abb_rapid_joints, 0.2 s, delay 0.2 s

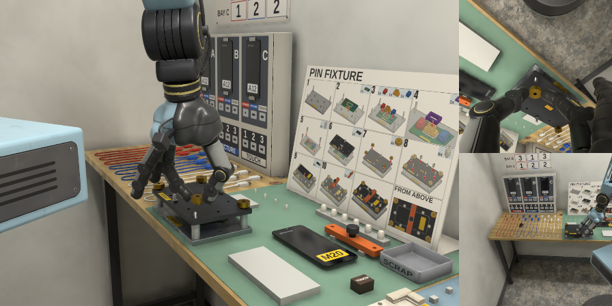R joints 11 24 5 146 -32 -2 -72, 487 -34 96, 22 3 -98, -14 99 0, 20, tips 0 -23 175, 30 106 171, 0 20 178, -30 105 171. Torso joints 515. Base. Camera -136 -481 350, 83 51 -23, 52 -85 0
MoveAbsJ [11.2,24.0,5.0,145.6,-32.2,-2.2,-72.4], vmax, fine, tool0;
g_MoveTo 19.6;
Set_thumb [0.0,-23.2,175.5];
Set_index [30.3,106.3,170.8];
Set_middle [0.0,19.7,177.7];
Set_ring [-30.3,105.5,170.8];
Set_torso [515.5];
Set_base [0.0,0.0,0.0];

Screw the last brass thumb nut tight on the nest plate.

MoveAbsJ [9.5,24.3,3.4,146.0,-31.9,-3.0,-72.5], vmax, fine, tool0;
g_MoveTo 4.5;
Set_thumb [0.0,-20.4,174.6];
Set_index [30.3,106.1,170.9];
Set_middle [0.0,16.1,176.4];
Set_ring [-30.3,105.8,170.5];
Set_base [-0.2,0.0,0.0];
